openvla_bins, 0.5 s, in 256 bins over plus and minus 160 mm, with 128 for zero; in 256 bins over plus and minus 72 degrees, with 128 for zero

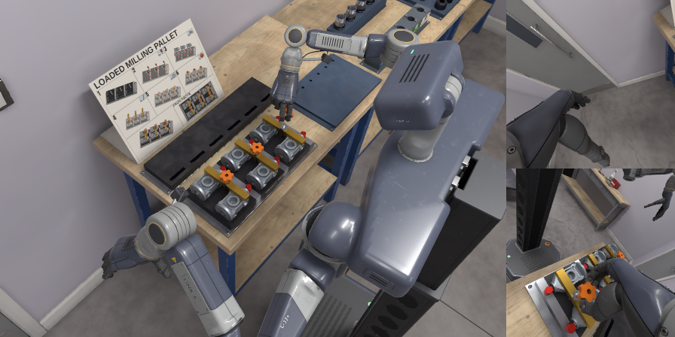R 106 -176 1463, -3 59 81, -25 78 -58, 29, tips 16 24 124, 24 68 125, 6 67 125, -10 43 56, -22 42 51. L -241 216 1000, 4 69 72, 97 15 -20, 96, tips 15 12 123, 21 -106 124, 4 -106 125, -13 -107 122, -28 -104 102. Base. Camera 1215, 3 -59 -81

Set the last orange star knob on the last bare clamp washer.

125 136 131 128 126 126 38 128 128 128 128 128 128 128 128 128 128 128 128 128 128 128 128 128 128 128 128 128 255 128 128 128 128 128 128 128 128 128 128 128 128 128 128 128 128 128 128
